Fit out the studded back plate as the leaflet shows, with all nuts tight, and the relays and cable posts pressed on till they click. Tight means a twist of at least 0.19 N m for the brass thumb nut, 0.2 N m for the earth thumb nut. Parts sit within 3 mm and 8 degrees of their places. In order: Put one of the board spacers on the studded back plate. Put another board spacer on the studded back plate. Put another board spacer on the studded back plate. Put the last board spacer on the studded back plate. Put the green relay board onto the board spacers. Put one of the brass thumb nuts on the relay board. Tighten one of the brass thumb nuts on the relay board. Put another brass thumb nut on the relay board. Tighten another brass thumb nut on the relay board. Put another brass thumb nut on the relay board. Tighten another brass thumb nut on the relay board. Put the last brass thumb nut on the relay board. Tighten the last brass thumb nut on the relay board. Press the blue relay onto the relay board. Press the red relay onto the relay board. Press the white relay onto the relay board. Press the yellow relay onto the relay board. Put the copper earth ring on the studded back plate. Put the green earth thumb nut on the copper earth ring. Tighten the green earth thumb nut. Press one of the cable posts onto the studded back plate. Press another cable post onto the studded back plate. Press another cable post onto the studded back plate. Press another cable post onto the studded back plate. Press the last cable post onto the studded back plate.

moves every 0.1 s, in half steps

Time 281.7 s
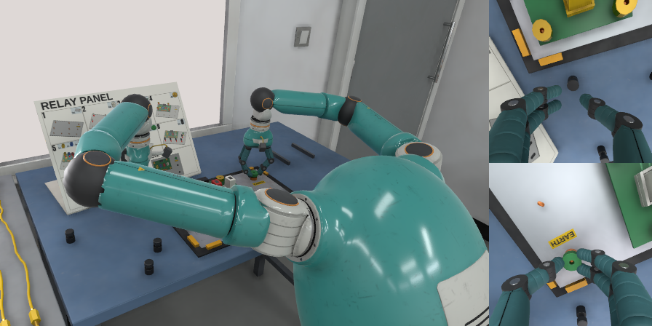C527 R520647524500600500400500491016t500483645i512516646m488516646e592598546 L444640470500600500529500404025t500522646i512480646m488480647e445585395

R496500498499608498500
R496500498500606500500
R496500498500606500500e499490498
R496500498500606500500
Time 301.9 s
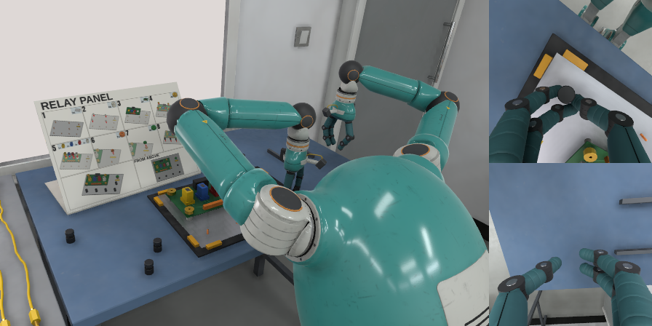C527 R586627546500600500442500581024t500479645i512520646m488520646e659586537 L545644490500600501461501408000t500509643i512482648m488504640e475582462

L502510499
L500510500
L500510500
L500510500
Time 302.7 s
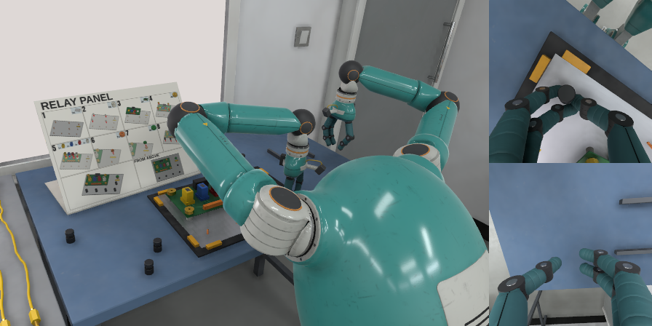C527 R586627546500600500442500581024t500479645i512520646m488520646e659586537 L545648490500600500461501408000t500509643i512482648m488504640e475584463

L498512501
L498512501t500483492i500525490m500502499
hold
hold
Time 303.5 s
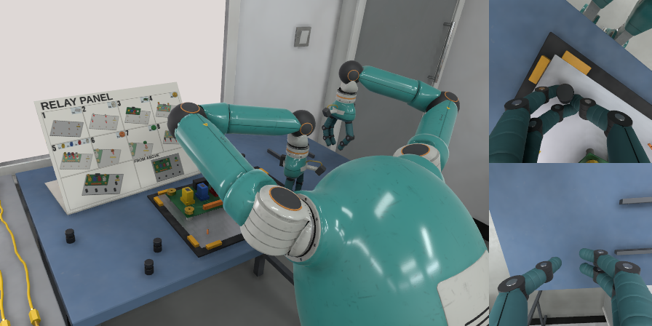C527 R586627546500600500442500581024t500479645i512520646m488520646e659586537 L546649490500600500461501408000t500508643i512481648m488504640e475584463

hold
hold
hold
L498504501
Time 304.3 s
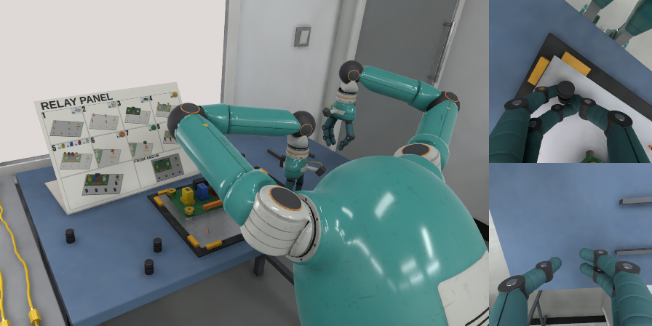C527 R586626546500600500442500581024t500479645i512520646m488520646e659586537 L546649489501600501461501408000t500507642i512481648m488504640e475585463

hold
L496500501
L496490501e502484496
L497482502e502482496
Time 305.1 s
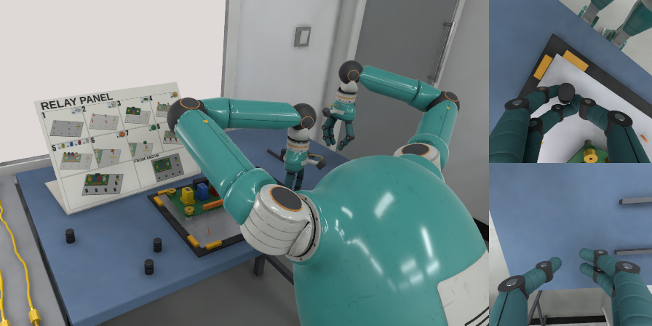C527 R586627546500600500442500581024t500479645i512520646m488520646e659585537 L545644490500600501461501408000t500508643i512481648m488504640e475581462

hold
hold
hold
L491500502496500495500
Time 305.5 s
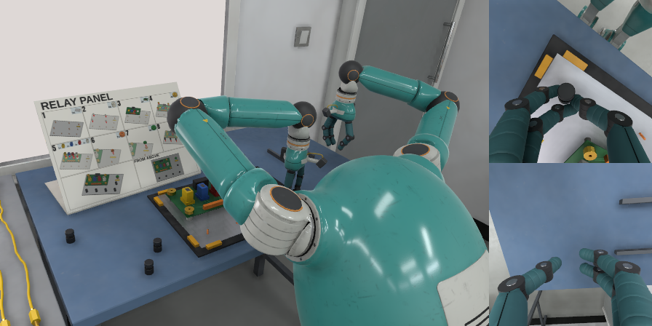C527 R586627546500600500442500581024t500479645i512520646m488520646e659585537 L545643490501600500461500408000t500508643i512481648m488504640e476581462

L481500502493500488500
L471502502489500478500
L464502502485500474500
L461504502484500472500
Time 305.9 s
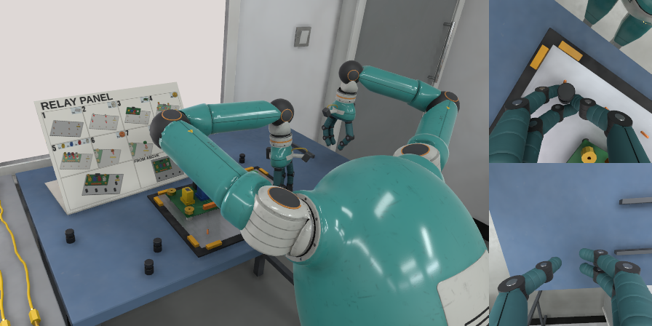C527 R586627546500600500442500581024t500479645i512520646m488520646e659585537 L539643490517598491461498408000t500508643i512481648m488504640e467587456

L462508503484500472500
L462514503484500472500
L462516503485500474500
L470516503487500480500
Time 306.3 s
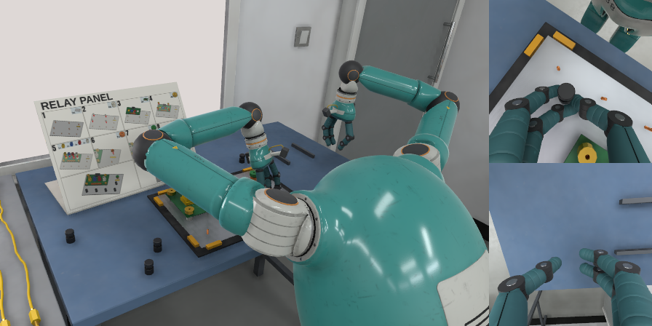C527 R586627546500600500442500581024t500479645i512520646m488520646e659585537 L531646490537591480460496408000t500508643i512481648m488504640e459597449

L478512501492500486500t500485493i500528487
L490506500495500494500
hold
hold
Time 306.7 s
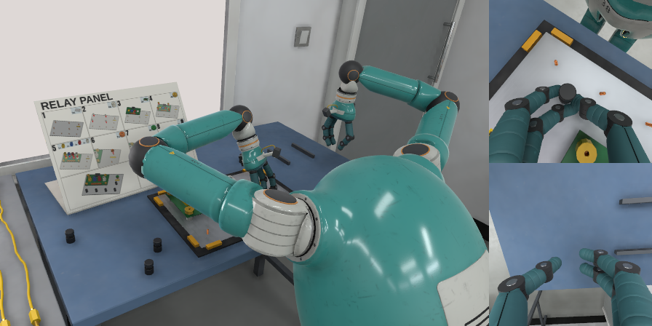C527 R586627546500600500442500581024t500479645i512520646m488520646e659585537 L529647490541588477460495409000t500508643i512482648m488504641e457600447

L502502499
L502506499
L501508502
L501510502500502500500
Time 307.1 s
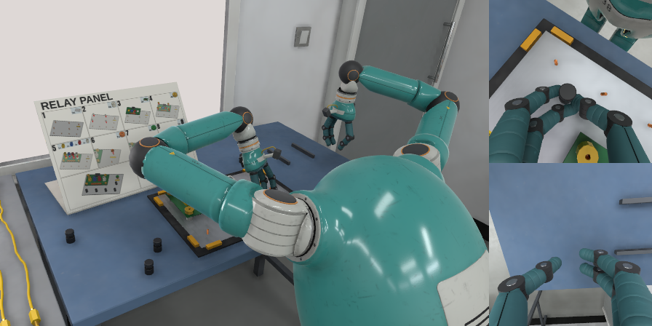C527 R586627546500600500442500581024t500479645i512520646m488520646e659585537 L529648491541588477460494409000t500508643i512482648m488504641e457601447

L500510500
L500510500e498500497
L500510500e498498497
L502510499502500499500
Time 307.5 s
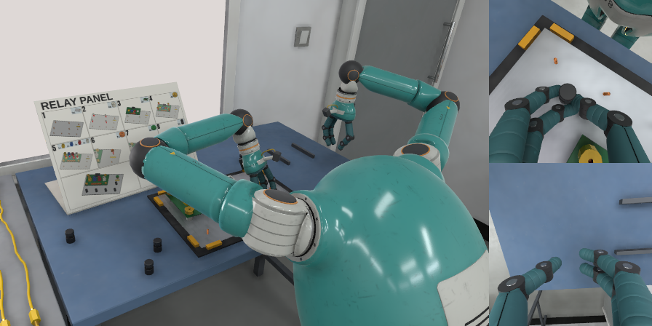C527 R586627546500600500442500581024t500479645i512520646m488520646e659585537 L530650491541588477459495409000t500508643i512482648m488505640e457601447

L500500500500500500500t500483491i500529487
hold
hold
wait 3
Lt500487494i500522491
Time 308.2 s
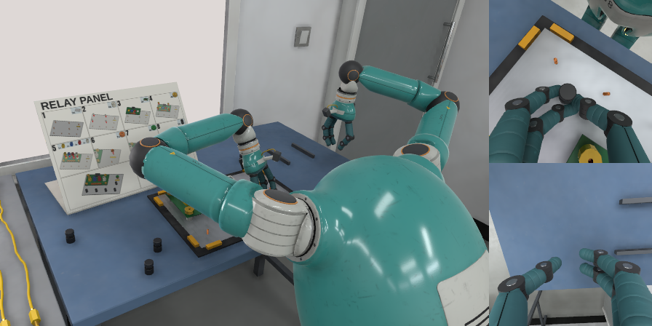C527 R586627546500600500442500581024t500479645i512520646m488520646e659585537 L529650491540588477459495409000t500508643i512482648m488504640e457601447

Lt500496498i500508498m500501500
Lt500501500i500499500m500499500
Lt500502500i500498500m500498500
Lt500503500i500497499m500496500
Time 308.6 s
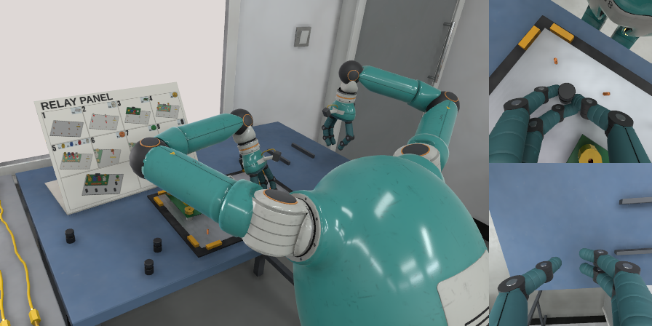C527 R586627546500600500442500581024t500479645i512520646m488520646e659585537 L529650491540588477459495409001t500510644i512479649m488504640e457601447

Lt500504500i500497499m500494501
Lt500514501i500490498m500478504
Lt500514502i500492499m500476506
L500500500t500512501i500497499m500473506
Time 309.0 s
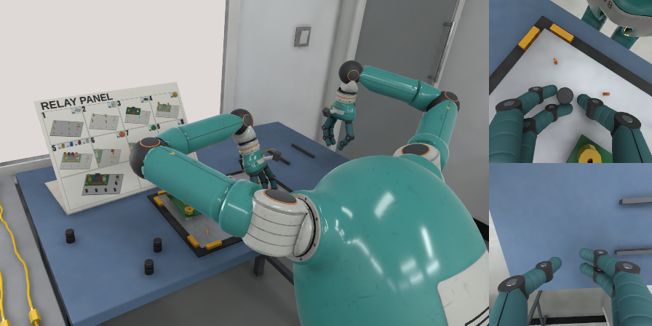C527 R586627546500600500442500581024t500479645i512520646m488520646e659585537 L529650490541588477459495409021t500520645i512472647m488493641e457601447

Li500502500m500473506
Lt500503500m500473505
Lm500474505
Lm500476505
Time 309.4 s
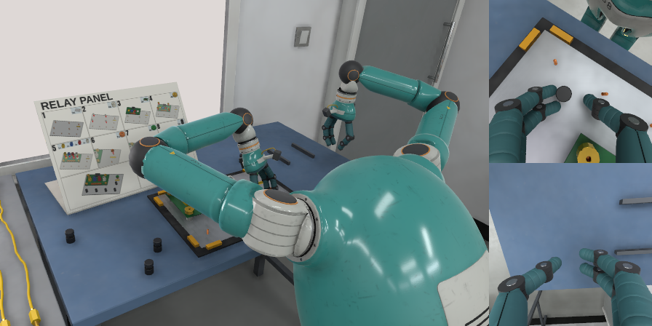C527 R586626546500600500442500581024t500479645i512520646m488520646e659585537 L529649490541589477459495409034t500526645i512474647m488478643e457601447

Lm500478505
L498508501m500479505
L497496502m500479505
L496482505
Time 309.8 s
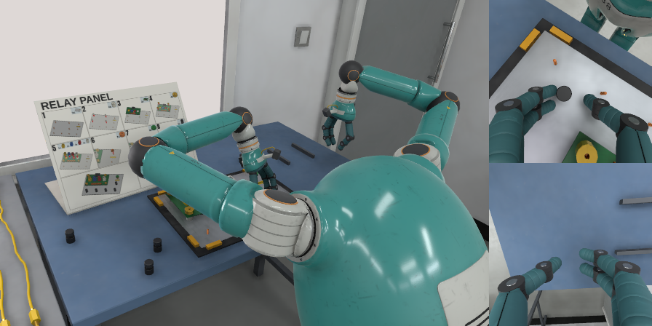C527 R586627546500600500442500581024t500479645i512520646m488520646e659586537 L529648490541589477459495409039t500527645i512474647m488467647e457600447

L496462505503498508500m500488502
L495444504510498517500t500497501i500505500m500500499
L500454503519500536500t500496501m500502498
L505472504527500552500t500496500i500505500m500504498
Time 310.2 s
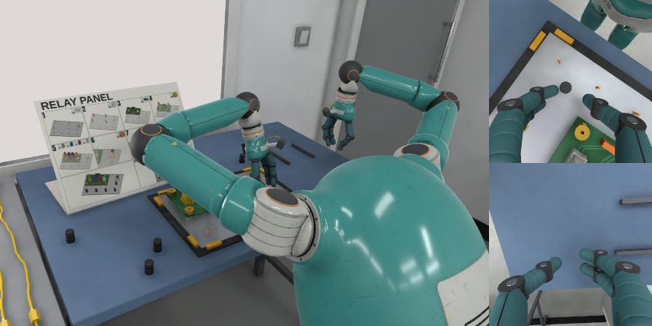C527 R586626546500600500442500581024t500479645i512520646m488520646e659585537 L528639492527595485461497408040t500525646i512477647m488458648e459591448

L507486502526500548500t500497500m500509499
L506494501521500534500m500511499
L503500500510500517500m500512499
Lm500513500
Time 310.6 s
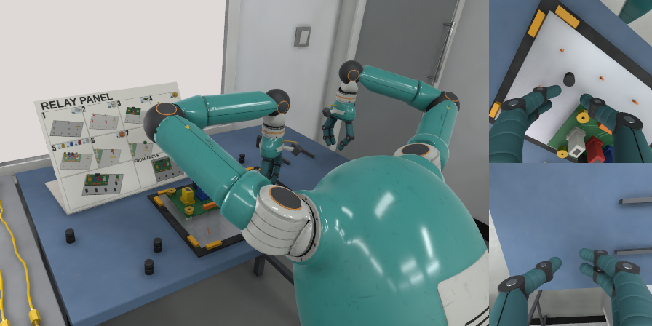C527 R586627546500600500442500581024t500479645i512520646m488520646e659585537 L528637492501600500461501408031t500522646i512479647m488468647e465582452

Lm500508500
L500500500500500500500t500495498i500504499m500501499
L502502499t500500499i500500499m500504500
L512512493t500501500i500499500m500505500e506496505
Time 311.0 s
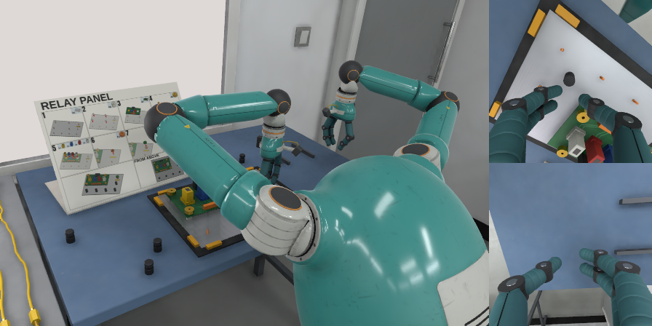C527 R586627546500600500442500581024t500479645i512520646m488520646e659585537 L528637492501600500461501408025t500520645i512481646m488474646e465581452

L524526489498500501500t500502501i500498500
L520536493
R500500500 L508544497
L502542499
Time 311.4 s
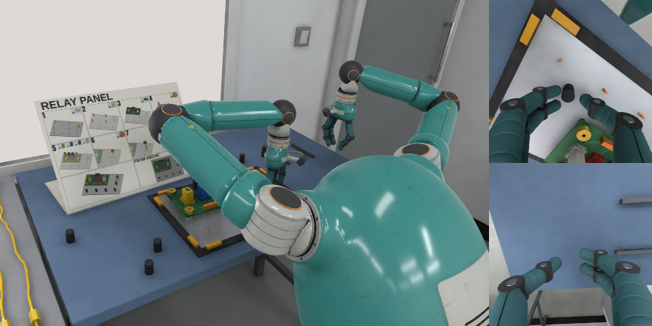C527 R586627546500600500442500581024t500479645i512520646m488520646e659585537 L532643491500600500461500408025t500521646i512479646m488479647e467584455

L500536500
L500520500
L500506500
hold
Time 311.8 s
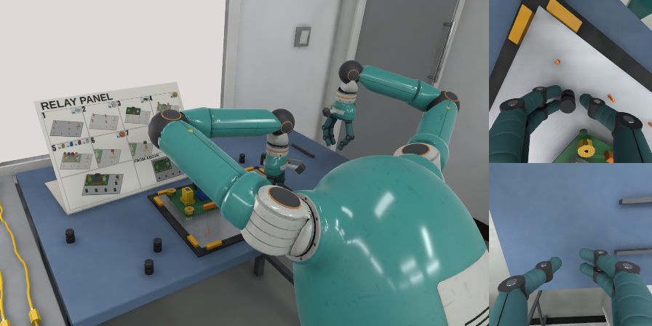C527 R586626546500600500442500581024t500479645i512520646m488520646e659585537 L532650491500600500461500408025t500521646i512479646m488480647e466587456

Lt500496500i500503500m500504500
Lt500495500i500504500m500505500
Lt500495500m500505500
Lt500495500i500504500m500505500
Lt500495500i500504500m500505500
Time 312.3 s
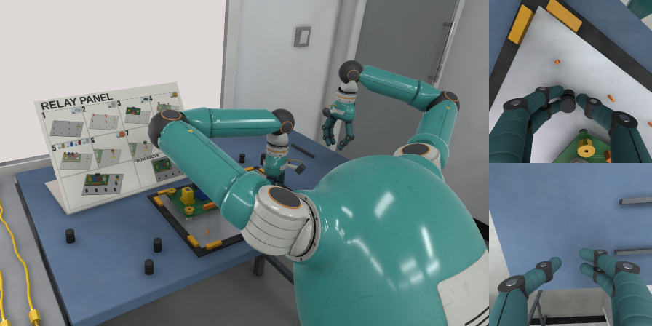C527 R586626546500600500442500581024t500479645i512520646m488520646e659585537 L532650491500600500461500408015t500516646i512483646m488485647e466587455

Lt500495500i500504500m500505500
Lt500500499i500499500m500506500
Lt500491496i500506498m500507497
Lt500482491i500513495m500513494
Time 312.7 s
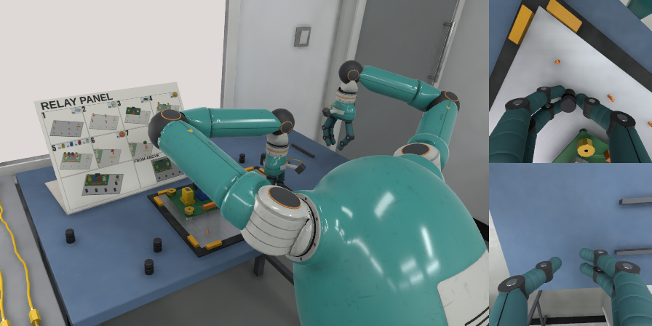C527 R586626546500600500442500581024t500479645i512520646m488520646e659585537 L532649491500600500461500408011t500514645i512484646m488488647e466587455

Lt500479490i500516494m500514493
Lt500484493i500513495m500511495
Lt500484493i500513495m500512495
Lm500513494
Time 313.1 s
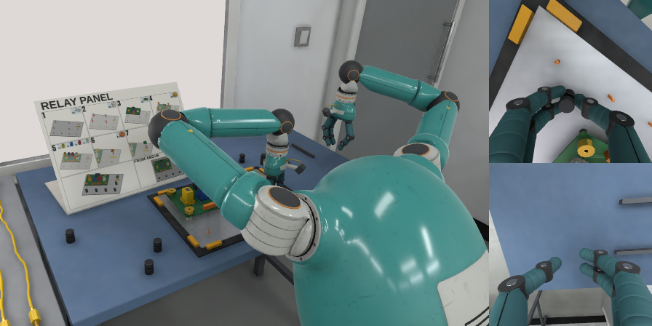C527 R586626546500600500442500581024t500479645i512520646m488520646e659585537 L532650491500600500461500408008t500512645i512486646m488489646e466587455

Lt500483492i500514494
hold
Li500515494m500514494
Lt500482491
L500498500t500481491
L503482500i500516493m500515493
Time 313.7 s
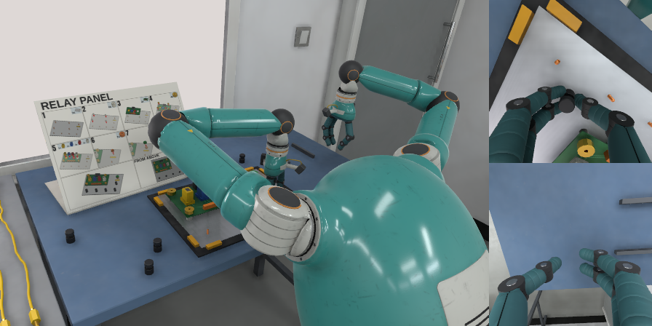C527 R586626546500600500442500581024t500479645i512520646m488520646e659585537 L532649491500600500461500408007t500512645i512486646m488489646e466587455

L510462500t500481490
L535454496t500480490i500517493m500516493
L556458495
L550486497m500516492
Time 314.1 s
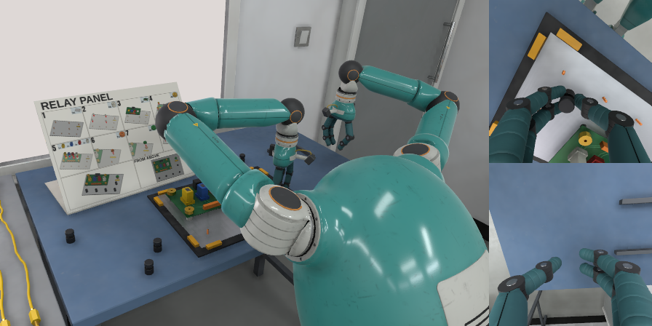C527 R586626546500600500442500581024t500479645i512520646m488520646e659585537 L537642490500600500461500408007t500512645i512486646m488489646e471582459

L530512500t500479489i500518492m500517492
L512514499
hold
L500502500
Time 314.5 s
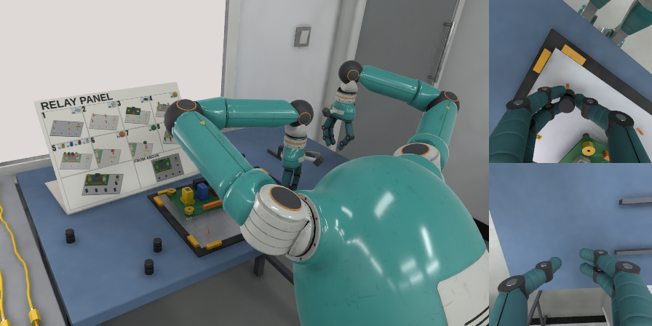C527 R586626546500600500442500581024t500479645i512520646m488520646e659585537 L543642490500600500461500408007t500512645i512486646m488489646e474582461

hold
hold
hold
L502500499
L506500498
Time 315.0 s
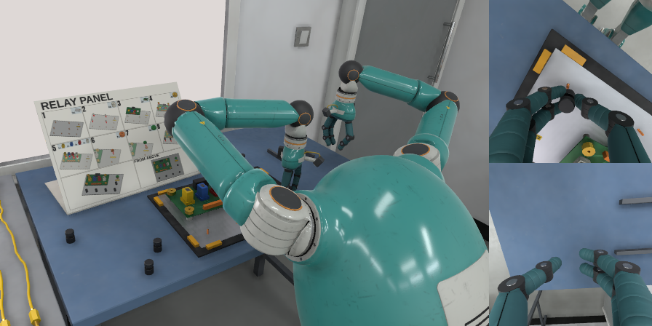C527 R586626546500600500442500581024t500479645i512520646m488520646e659585537 L543643490500600500461500408007t500512645i512486646m488489646e474582461

L509502498
L507506500
L504508499e504496502
L502510499
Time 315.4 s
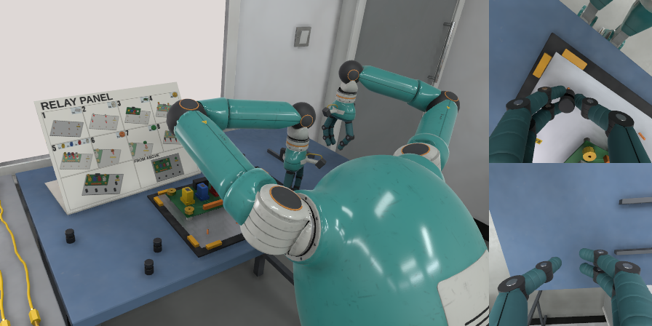C527 R586626546500600500442500581024t500479645i512520646m488520646e659585537 L545644489500600500461500408007t500512645i512486646m488489646e475582462

L500510500
L500512500
L500510500
L500510500
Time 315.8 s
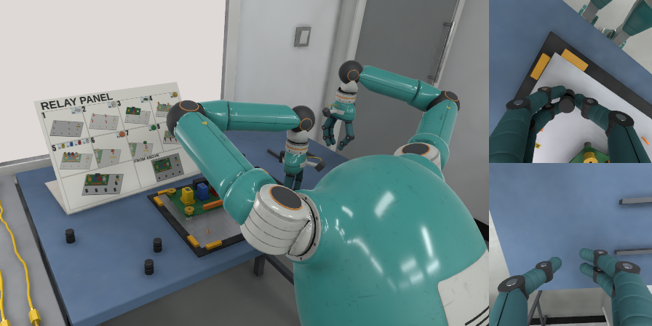C527 R586627546500600500442500581024t500479645i512520646m488520646e659585537 L545646489500600500461500408007t500512645i512486646m488489646e475583463

L500510500
L500510500
L500510500
L500510500
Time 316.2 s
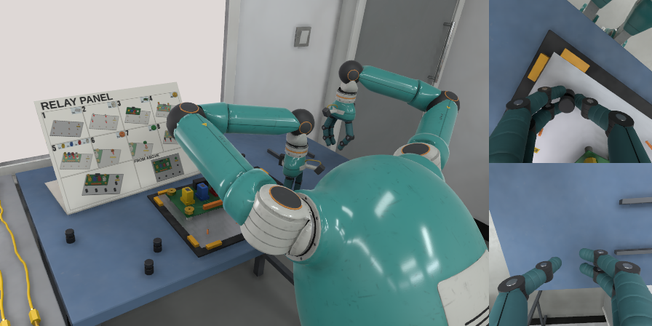C527 R586626546500600500442500581024t500479645i512520646m488520646e659585537 L545648489500600500461500408007t500512645i512486646m488489646e475584463

L500510500
L500510500
L500508500
hold
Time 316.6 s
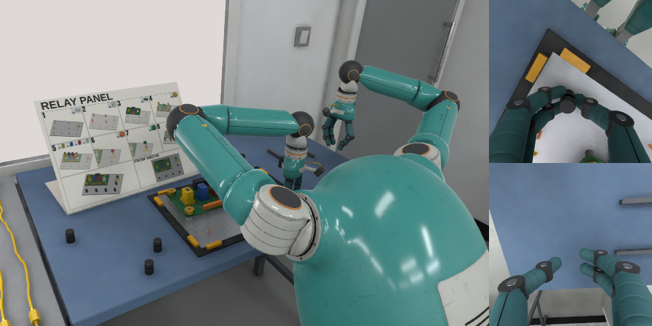C527 R586626546500600500442500581024t500479645i512520646m488520646e659585537 L545650489500600500461500408007t500512645i512486646m488489646e475585463

L500502500
L500500500
L500498500
L502496499
L502494499
hold
hold
L500500500
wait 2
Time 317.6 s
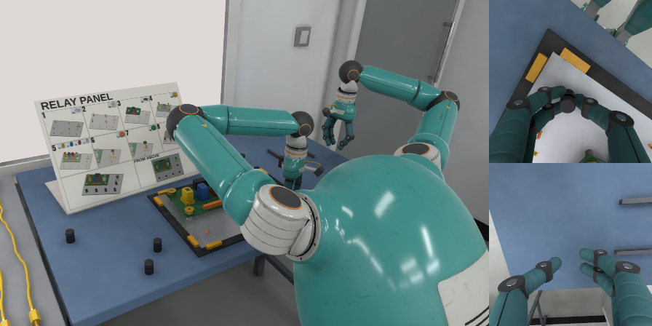C527 R586626546500600500442500581024t500479645i512520646m488520646e659585537 L545650489500600500461500408007t500512645i512486646m488489646e475585463

hold
L500500500
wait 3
R488502501 L500498500t500485493i500513495m500512495
R475504504 L500496500t500495499i500504499m500504499
R460504507 Lt500501500i500499500m500499500
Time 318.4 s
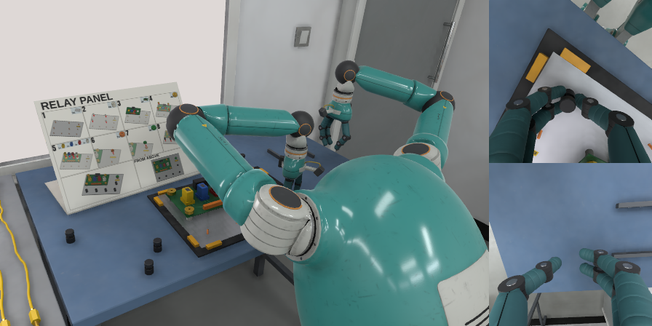C527 R582627547500600500442500581024t500479645i512520646m488520646e656586539 L545649490500600500461500408009t500513646i512485646m488489647e475585463

R449506509 L502492499t500502500i500498500m500498500
R437508510 L502478499t500503499i500497499m500497499
R429508509 L499464498t500499499i500501499m500502499
R426508511 L488458494t500504500i500496500m500496500
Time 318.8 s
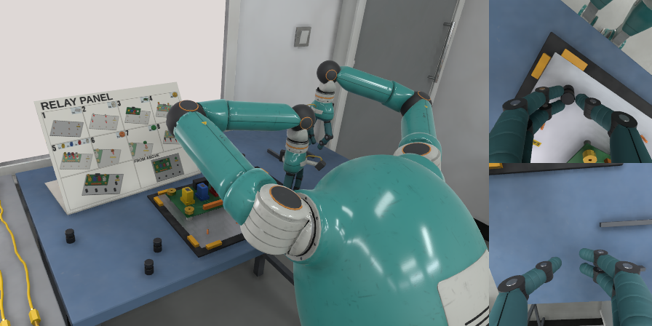C527 R568629549500600499442501581024t500479645i512520646m488520646e643589546 L544644489500600500461500408014t500515645i512483646m488485647e475583462

R424510512 L473458488t500506500i500494500m500494499
R423510511 L445464477i500494501m500493500
R424510509 L418472467i500499501m500496500
R426508511 L403480461
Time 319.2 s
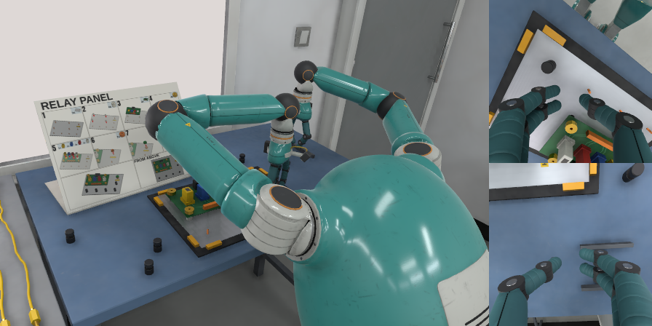C527 R553631551500600499442501581024t500479645i512520646m488520646e625593550 L533637485500600500461500408025t500521645i512478646m488480646e466580452

R426508511e431498502 L400484457e431496402
R426510511e433484498 L399486459i500501500
R424508512e432484493 L399484459
R424508512e433496491 L399484459
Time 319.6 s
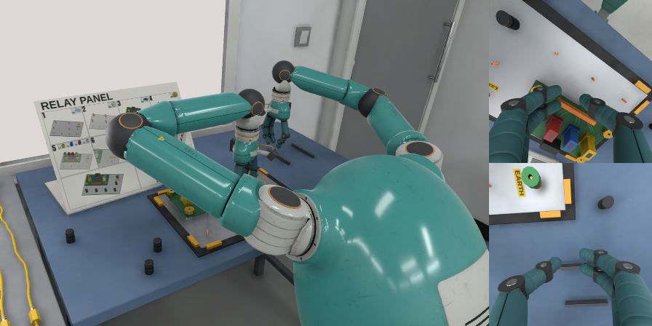C527 R534633554500600499442501581024t500479645i512520646m488520646e610591549 L508633475501600500461500408024t500521645i512480647m488480646e452580430

R424510512 L400484457
R426512511 L401484459
R429512509 L400484460
R437514510 L399484459
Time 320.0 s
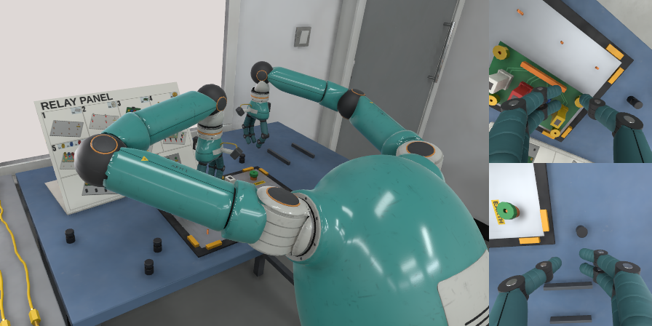C527 R518636556501600499442501581024t500479645i512520646m488520646e593592546 L485629466501600500461500408024t500521645i512480647m488480646e446582406

R449516509 L401484459
R469520506 L405486461
R487520502 L411486465
R498512501 L432488473
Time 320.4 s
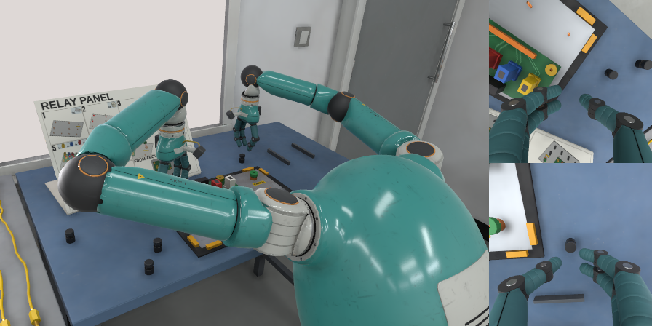C527 R513640557500600500442501581024t500479645i512520646m488520646e585594543 L465626457501600500461500408024t500521645i512480647m488480646e447582388

R500504500 L454492482
L476496491
hold
hold
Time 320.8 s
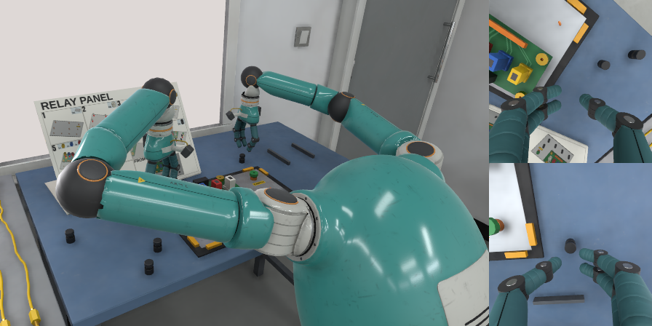C527 R513640557500600500442500581024t500479645i512520646m488520646e585594543 L461626456500600500461500408024t500521645i512480647m488480646e448582384

hold
R495512494
R489526486
R492538489
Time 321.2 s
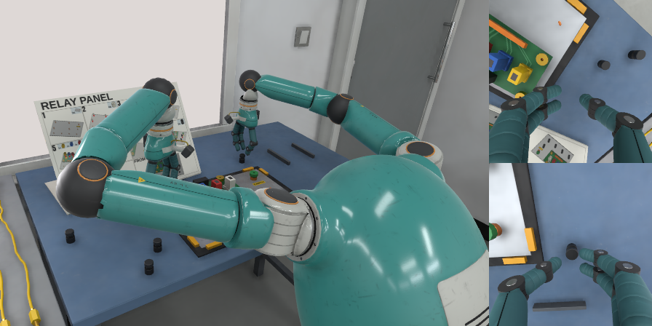C527 R511644555500600500442500581024t500479645i512520646m488520646e585595543 L461626456500600500461500408024t500521645i512480647m488480646e448582384

R496542495
R500538500
R498530501
R500518500
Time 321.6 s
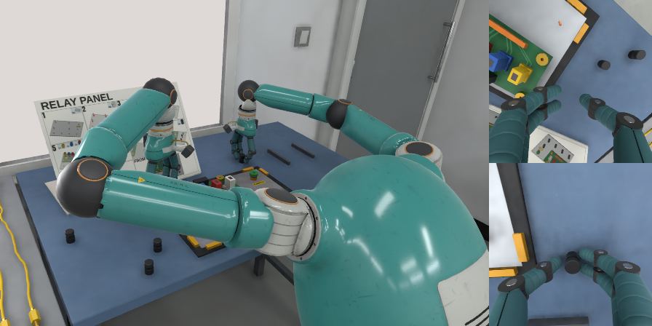C527 R511652555500600500442500581024t500479645i512520646m488520646e585600544 L461626456500600500461500408024t500521645i512480647m488480646e448582384

Re506496501
hold
Rt500503500i500497500m500496500
Rt500504500i500496500
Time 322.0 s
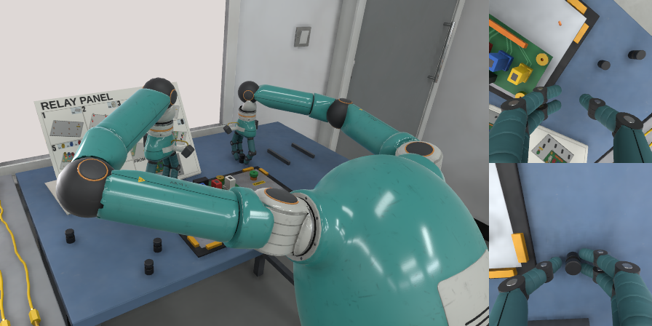C527 R511652555500600500442500581023t500479645i512520646m488520646e585599544 L461626456500600500461500408024t500521645i512480647m488480646e448582384

Ri500496500m500495500
Rt500504500i500496500m500495500
Rt500504500i500496500m500495500
Ri500496500m500495500
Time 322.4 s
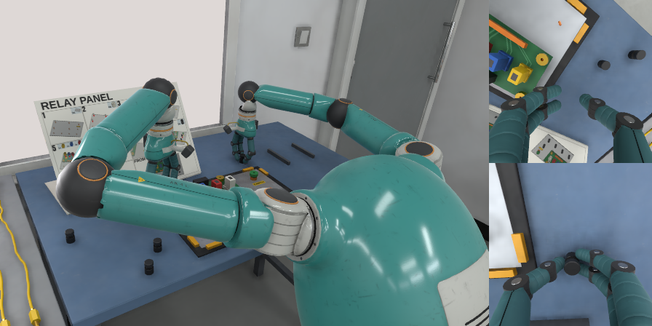C527 R511652555500600500442500581012t500485645i512515646m488514647e585599544 L461626456500600500461500408024t500521645i512480647m488480646e448582384

Rt500504500i500496500m500495500
Rt500501500i500499500m500499500
Rt500509496i500494497m500493497
Rt500517491i500487494m500487493
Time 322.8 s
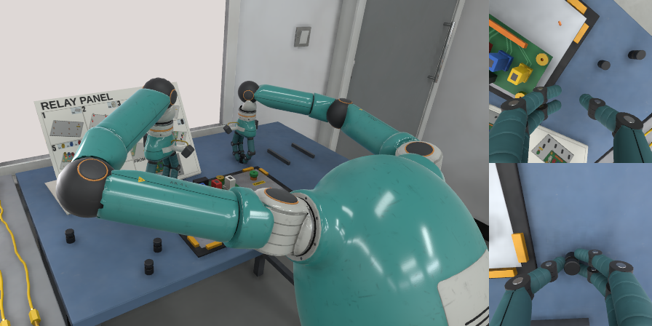C527 R511652555500600500442500581010t500485645i512513647m488512647e585599544 L461626456500600500461500408024t500521645i512480647m488480646e448582384

Rt500523488i500482492m500482491
hold
hold
hold
R500484500
